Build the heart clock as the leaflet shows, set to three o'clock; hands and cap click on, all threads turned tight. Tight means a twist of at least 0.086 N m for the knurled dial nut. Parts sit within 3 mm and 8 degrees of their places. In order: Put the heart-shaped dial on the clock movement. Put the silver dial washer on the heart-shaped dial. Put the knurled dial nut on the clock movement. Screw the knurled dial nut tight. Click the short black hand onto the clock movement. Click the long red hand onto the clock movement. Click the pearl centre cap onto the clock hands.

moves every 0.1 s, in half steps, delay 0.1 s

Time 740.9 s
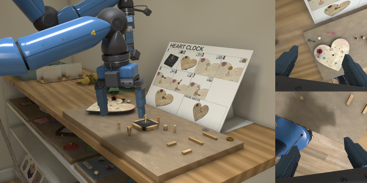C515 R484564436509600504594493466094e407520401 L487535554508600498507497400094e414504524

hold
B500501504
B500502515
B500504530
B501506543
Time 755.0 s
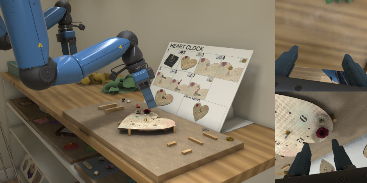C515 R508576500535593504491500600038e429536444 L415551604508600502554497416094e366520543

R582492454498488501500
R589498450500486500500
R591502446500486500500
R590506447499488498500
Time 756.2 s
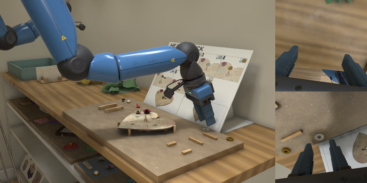C515 R549584476534593511469500595036e453530446 L415551604508600502554497416094e366520543

R500500500
hold
hold
R502506499
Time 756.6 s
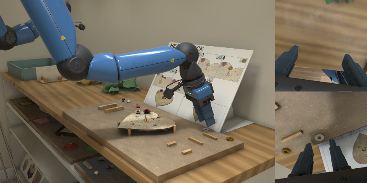C515 R549584476534593511469500595036e453530446 L415551604508600502554497416094e366520543

R504514500501502502500
R504518500
R504518500
R504514500
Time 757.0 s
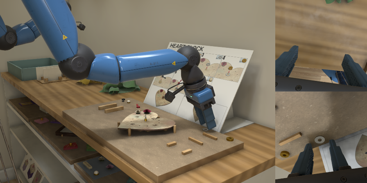C515 R550587476533594511470500595036e454529446 L415551604508600502554497416094e366520543

R505510501
R503506501
hold
R500502500500500500481
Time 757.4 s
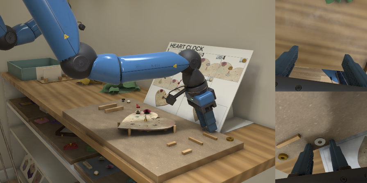C515 R551589477533594511470500595036e455529446 L415551604508600502554497416094e366520543

hold
hold
hold
hold
hold
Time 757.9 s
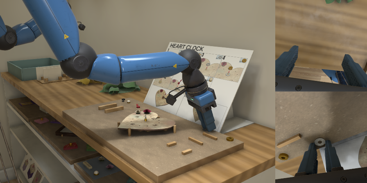C515 R551589476534594510470500595020e455529446 L415551604508600502554497416094e366520543

hold
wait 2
R498492501500500500504
R491480501
R473460505500496500500
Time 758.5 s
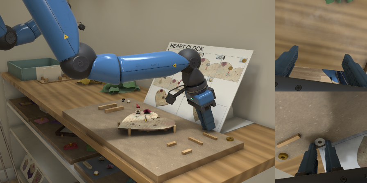C515 R551588477534594511470500595020e455529446 L415551604508600502554497416094e366520543

R450448509500492500500
R427446513500490500500
R411452518501488502500
R403468517501486502500
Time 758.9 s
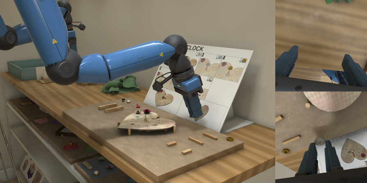C515 R538577479533593513464500593020e446532445 L415551604508600502554497416094e366520543

R403486517498484501500
R406496518498484501500
R408500517501486502500
R416502515501488502500
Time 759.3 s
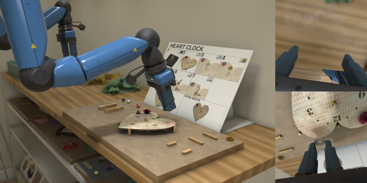C515 R520574482531594515455500589020e430536440 L415551604508600502554497416094e366520543

R431504513500490500500
R454508509500494500500
R473512505500496500500
R488512503
